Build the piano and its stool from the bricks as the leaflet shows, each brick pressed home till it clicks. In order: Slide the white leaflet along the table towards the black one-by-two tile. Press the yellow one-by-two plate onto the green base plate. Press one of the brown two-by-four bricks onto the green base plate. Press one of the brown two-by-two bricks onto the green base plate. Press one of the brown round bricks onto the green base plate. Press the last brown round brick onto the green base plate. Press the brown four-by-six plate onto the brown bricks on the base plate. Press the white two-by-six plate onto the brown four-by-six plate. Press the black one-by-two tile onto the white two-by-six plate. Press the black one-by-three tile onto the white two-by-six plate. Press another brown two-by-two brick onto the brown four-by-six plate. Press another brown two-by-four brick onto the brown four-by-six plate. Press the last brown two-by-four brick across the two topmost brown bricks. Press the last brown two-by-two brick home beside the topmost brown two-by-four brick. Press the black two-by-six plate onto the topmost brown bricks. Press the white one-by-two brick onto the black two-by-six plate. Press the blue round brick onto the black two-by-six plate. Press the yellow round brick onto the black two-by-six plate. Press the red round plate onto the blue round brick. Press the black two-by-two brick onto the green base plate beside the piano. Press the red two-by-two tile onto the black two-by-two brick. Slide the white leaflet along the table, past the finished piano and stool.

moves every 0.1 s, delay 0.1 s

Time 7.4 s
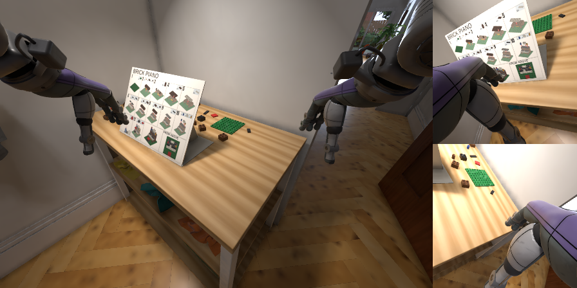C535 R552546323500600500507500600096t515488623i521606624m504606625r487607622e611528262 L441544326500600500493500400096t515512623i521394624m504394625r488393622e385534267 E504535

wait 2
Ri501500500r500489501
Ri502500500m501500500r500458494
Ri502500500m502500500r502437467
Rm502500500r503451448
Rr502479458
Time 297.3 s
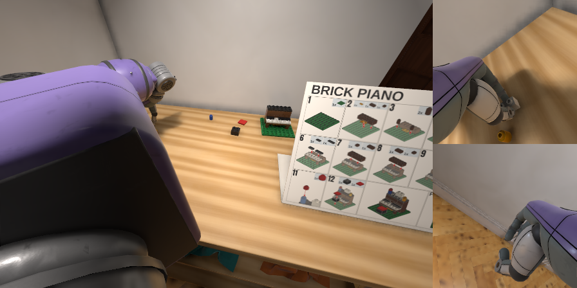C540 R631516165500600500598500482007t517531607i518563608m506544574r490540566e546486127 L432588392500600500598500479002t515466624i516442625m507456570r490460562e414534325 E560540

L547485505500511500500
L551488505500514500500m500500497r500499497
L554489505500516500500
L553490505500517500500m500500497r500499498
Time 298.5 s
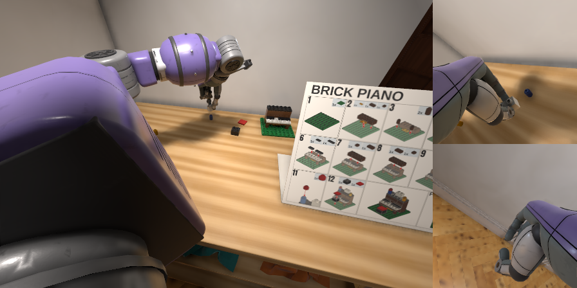C540 R631516165500600500598500482007t517531607i518563608m506544574r490540566e546486127 L498572398499600501556501417003t515466624i516441625m507455564r490458557e445528343 E560540

L553490506500521499500
L552490505500520500500
L552490505500519499500
L552489505501519499500
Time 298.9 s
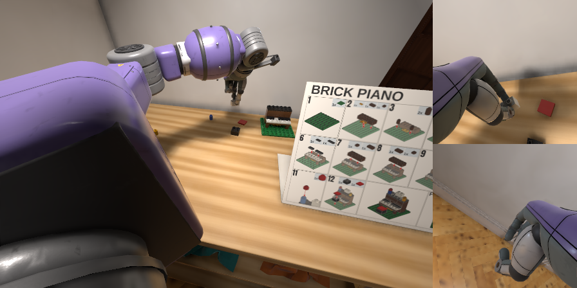C540 R631516165501600500598500482007t517531607i518563608m506544574r490540566e546486127 L521568400499600500527500404003t515466624i516441625m507455564r490458557e459526345 E560540

L552489505501517499500e538496500
L553490505500516499500e542497498
L551493505500514500500e542496494
L550495506501512500500e546495491
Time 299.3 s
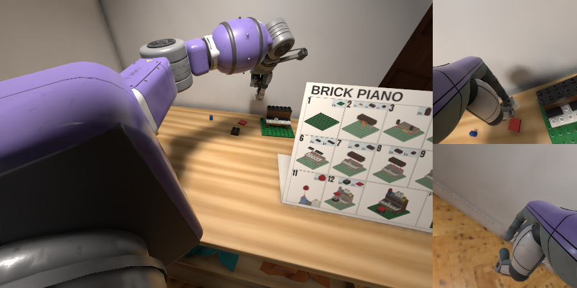C540 R631516165501600500598499482007t517531607i518563608m506544574r490540566e546486127 L544563402500600500501500400003t515466624i516441625m507455564r490458557e476524345 E560540

L542502505501509499500e539499490
L531512504501506499500e531507492
L518518502e518509495
L508519501500501500500
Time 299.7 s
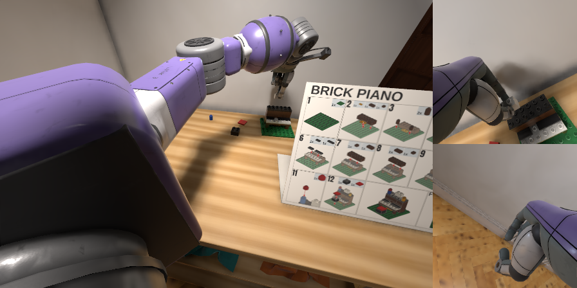C540 R631516165500600500598500482007t517531607i518563608m506544574r490540566e546486127 L563564404500600500486500401003t515466624i516441625m507455564r490458557e494523341 E560540

L502514501
L500508501
hold
L499500500
